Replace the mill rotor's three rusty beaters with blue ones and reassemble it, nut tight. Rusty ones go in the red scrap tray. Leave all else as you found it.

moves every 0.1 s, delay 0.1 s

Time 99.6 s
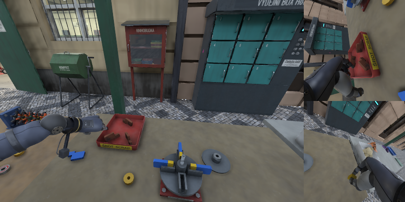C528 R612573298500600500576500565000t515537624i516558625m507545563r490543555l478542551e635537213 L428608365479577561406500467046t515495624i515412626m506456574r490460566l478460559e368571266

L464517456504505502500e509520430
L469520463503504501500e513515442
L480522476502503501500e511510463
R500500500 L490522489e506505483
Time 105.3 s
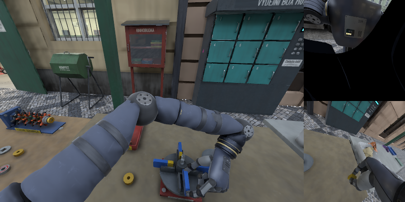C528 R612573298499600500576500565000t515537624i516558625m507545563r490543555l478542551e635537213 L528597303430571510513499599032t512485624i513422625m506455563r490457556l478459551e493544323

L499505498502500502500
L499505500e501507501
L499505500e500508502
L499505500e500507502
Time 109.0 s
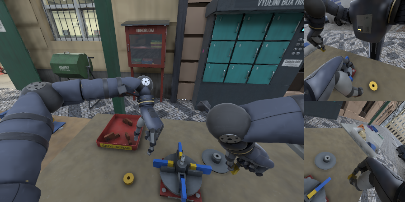C528 R558585307500600500599500517000t516537624i516558625m507545563r490543555l478542551e597508267 L489586330473593475429498570044t515494624i515413625m506457574r490460565l478461560e417540328

R447512510501515501500e447508533 L448495534514466492500e436515455
R452514509501513501500e456517531 L451495532515468494500e448516456
R459517507500512501500e470531531 L456495529515470496500e459516459
R474519504500508501500e486535526 L467496522512476497500e472513469
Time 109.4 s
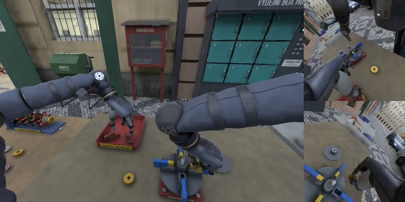C528 R535591312501600501600499495000t516537624i516558625m507545563r490543555l478542551e575512282 L468584345496599488403500526044t515494624i515413625m506457574r490460566l479461560e389546309

R489519502e497530518 L478498515508484499500
R498512501e502517509 L489499508504492500500
hold
R501500500
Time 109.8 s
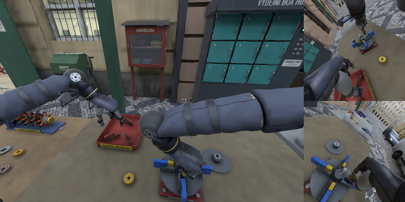C528 R527598313500600500599500487000t516537624i516558625m507545563r490543555l478542551e571525290 L457583353501600500400501500044t515494624i515413625m506457574r490460566l479461560e380551299

R500499500500500500500
R500500500 L500500500
R499501500500501497500e495504503
R498503501500502495500e490509506
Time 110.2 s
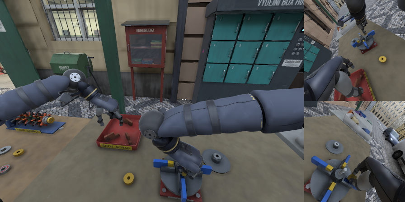C528 R527598313500600500599500487000t516537624i516558625m507545563r490543555l478542551e571525290 L457583353501600500400501500044t515494624i515413625m506457574r490460566l479461560e380551299

R498505501499501496500e493511506
R499506500499500498500e499512505
R500505500e501513505
R500505500e503512504
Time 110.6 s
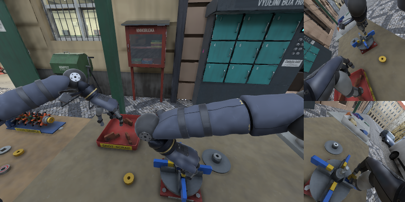C528 R527600313505600499599494486000t516537624i516558625m507545563r490543555l478542551e569529292 L457583353501600500400501500044t515494624i515413625m506457574r490460566l479461560e381550299

R501505500e503512504
R500505499e503510503
R500505498e503511503
R500505498e503512503
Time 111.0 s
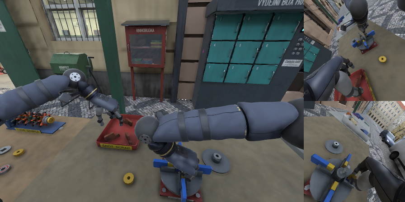C528 R527602313505600499599494486000t516537624i516558625m507545563r490543555l478542551e570534294 L457583353501600500400501500044t515494624i515413625m506457574r490460566l479461560e380550299

R500505499e502510503
R500505500e501507502
R500505500e501504501
R500505499e500504501
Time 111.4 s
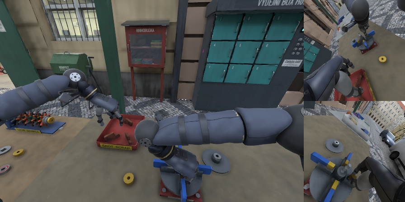C528 R527605313505600499599495486000t516537624i516558625m507545563r490543555l478542551e571538295 L457583353501600500400501500044t515494624i515413625m506457574r490460566l479461560e380550299

R500505499
R500505500
R500503500
hold
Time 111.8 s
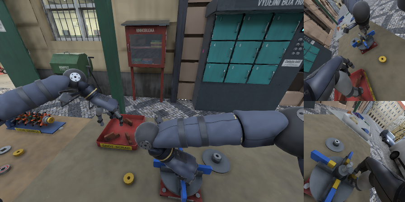C528 R527607313505600499599494486000t516537624i516558625m507545563r490543555l478542551e571540296 L457583353501600500400501500044t515494624i515413625m506457574r490460566l479461560e380550299

hold
R501501500t502516495i502486495
Rt500501500i500499500
Rt500499500i500501500
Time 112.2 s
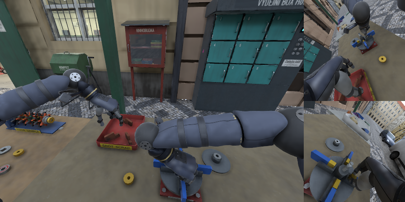C528 R527607313506600499599494486000t516537624i516558625m507545563r490543555l478542551e571540296 L457583353501600500400501500044t515494624i515413625m506457574r490460566l479461560e380550299

R500500500t500498500i500503500
R500495500t500497499i500503499
R500490499t500492500i499507500m500500502r500499502l500499501
R500491499i499507500m500498504r500499504l500499503
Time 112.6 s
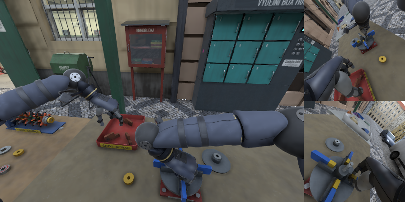C528 R527606313505600499599494486004t515534624i516561625m507545563r490543555l478542551e571539296 L457583353501600500400501500044t515494624i515413625m506457574r490460566l479461560e380550299

Ri499504500m500499507r500498507l501498506
Ri500501500m500500505l501499504
Rm500500504
Rm500498503r500500502l500500502
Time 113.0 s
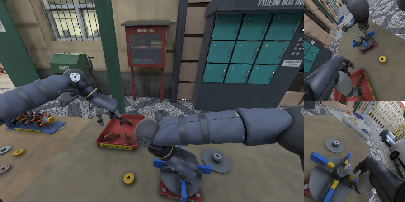C528 R527604312506600499599494486013t515527625i515567625m507544569r490541562l478540556e571538295 L457583353501600500400501500044t515494624i515413625m506457574r490460566l479461560e380550299

Rt500496501i500505502m499498506r500500502
Rt500484502i501516503m498503525r500500502
Rt500471501i504528501m498526545r500500502l500500501
Rt500467498i508532498m499550547r500500502
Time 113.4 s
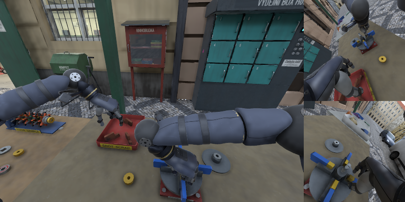C528 R527604312506600499599494486020t515522626i515573627m506541579r490540564l478540557e571538295 L457583353501600500400501500044t515494624i515413625m506457574r490460566l479461560e380550299

Rt500475496i507523496m501559529l501500501
hold
Rm501520500
Rl500499501
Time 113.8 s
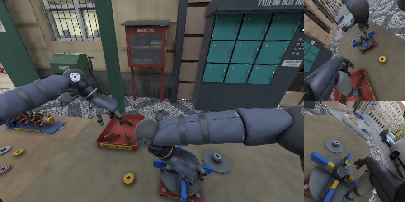C528 R527604312505600499599494486096t515489623i523605624m506602626r490540566l479540558e571538295 L457583353501600500400501500044t515494624i515413625m506457574r490460566l479461560e380550299

hold
hold
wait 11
R501489500t500505501i500497501m500498500e499489497
R502475501500499500500t500515501i500486501m500490500e500476492
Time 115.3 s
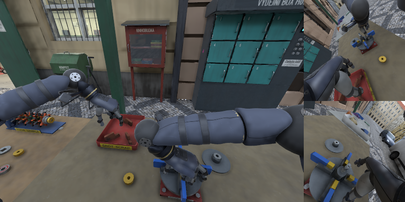C528 R527604312505600499599494486096t515488623i523606624m506606625r490540566l478539559e571538295 L457583353501600500400501500044t515494624i515413625m506457574r490460566l479461560e380550299

R508462505500495500500t500516501i500484501m500488500e505465486
R516455509500490500500t500514500i500487500m501488500e511457479
R529459516500481501500t500512500i500488500m501488500e519450469
R541469523500473502500t500507500i500494500m500488500e528452461
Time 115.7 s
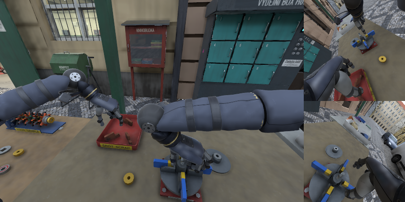C528 R530589315505600500600495494073t515504624i523590625m506594625r490540566l478539559e573524289 L457583353501600500400501500044t515494624i515413625m506457574r490460566l479461560e381550299

R548481527499468502500t500506500i500495500m500495500e541473464
R551492529499465501500i500497500m500495500e552497471
R553502531499464501500t500507500i500496500m500498500r500500499e558512473
R552510531499464501500t500501500i500499500m500497500r500499500e559525475
